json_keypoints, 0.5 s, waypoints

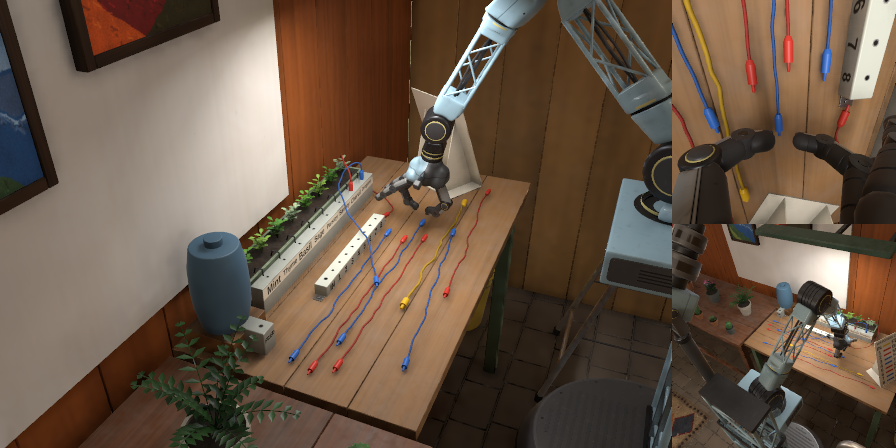R 675 -103 850, 14 -5 -99, 99 -7 15, 21, tips 0 -23 158, 30 124 157, 0 21 160, -30 125 157. Base. Camera 168 1403 1750, 40 -76 -51, -90 -44 -3
{"arm": {"points": [658.1, -98.0, 968.8, 655.4, -102.0, 847.2, 695.3, -105.0, 853.2], "thumb": [0.0, -22.9, 157.9], "index": [30.3, 124.4, 156.9], "middle": [0.0, 20.9, 159.9], "ring": [-30.3, 124.6, 156.8]}, "base": [0.0, 0.0, 0.000]}

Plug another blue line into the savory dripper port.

{"arm": {"points": [660.2, -94.0, 921.2, 656.6, -98.6, 799.7, 696.0, -103.6, 805.4], "thumb": [0.0, -22.6, 157.8], "index": [30.3, 124.2, 157.0], "middle": [0.0, 20.6, 159.8], "ring": [-30.3, 125.0, 156.6]}, "base": [0.2, 0.0, 0.000]}
